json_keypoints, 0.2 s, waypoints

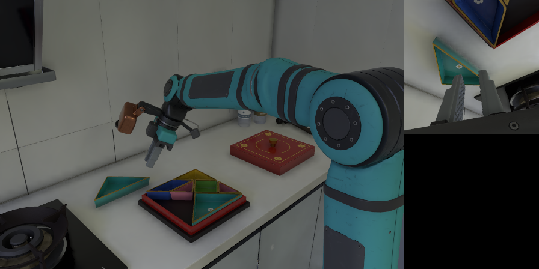R 699 171 124, 14 41 -90, -99 14 -9, 20. Camera -182 382 587, 85 -36 -39, -39 -92 0
{"arm": {"points": [682.4, 121.6, 231.9, 718.7, 168.4, 125.6, 679.2, 174.1, 122.2]}}

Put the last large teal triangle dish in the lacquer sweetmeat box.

{"arm": {"points": [749.8, 171.1, 185.9, 757.9, 230.4, 80.0, 720.5, 216.5, 76.9]}}
